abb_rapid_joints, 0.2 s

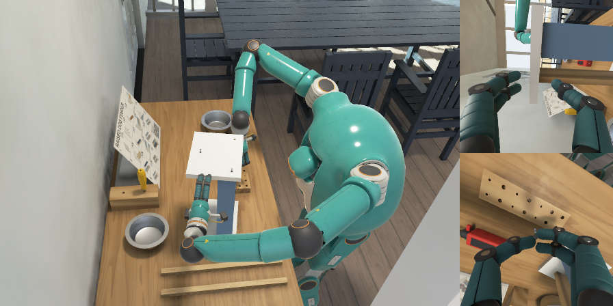R joints 104 69 -111 128 -95 58 140, 346 -207 115, 0 0 -100, -47 88 0, 0, tips 0 -10 130, 12 8 131, -12 6 130. L joints 98 63 -107 69 25 84 66, 508 135 369, -22 -98 0, 0 0 -100, 49, tips 0 33 145, 12 -33 147, -12 -32 147. Torso joints 478. Base. Camera 566 958 1283, -11 -72 -68, -99 12 4
T_ROB_R: MoveAbsJ [104.2,68.7,-111.0,128.1,-94.6,58.0,140.4], vmax, fine, tool0;
T_ROB_R: g_MoveTo 0.0;
T_ROB_R: Set_thumb [0.0,-9.6,129.5];
T_ROB_R: Set_index [11.5,8.4,131.0];
T_ROB_R: Set_middle [-11.5,6.0,130.2];
T_ROB_L: MoveAbsJ [97.8,63.0,-106.8,69.1,25.0,83.6,66.5], vmax, fine, tool0;
T_ROB_L: g_MoveTo 48.9;
T_ROB_L: Set_thumb [0.0,33.4,145.4];
T_ROB_L: Set_index [11.5,-32.9,146.9];
T_ROB_L: Set_middle [-11.5,-32.4,146.7];
Set_torso [478.0];
Set_base [0.0,0.0,0.0];

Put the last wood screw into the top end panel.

T_ROB_R: MoveAbsJ [110.4,70.2,-109.2,128.1,-86.4,61.4,139.3], vmax, fine, tool0;
T_ROB_R: Set_thumb [0.0,-7.5,128.2];
T_ROB_R: Set_index [11.5,6.6,130.1];
T_ROB_R: Set_middle [-11.5,6.2,130.3];
T_ROB_L: MoveAbsJ [97.7,62.9,-106.9,69.0,25.0,83.6,66.5], vmax, fine, tool0;
T_ROB_L: g_MoveTo 48.7;
T_ROB_L: Set_thumb [0.0,33.2,145.2];
T_ROB_L: Set_index [11.5,-32.7,147.0];
T_ROB_L: Set_middle [-11.5,-32.8,146.8];
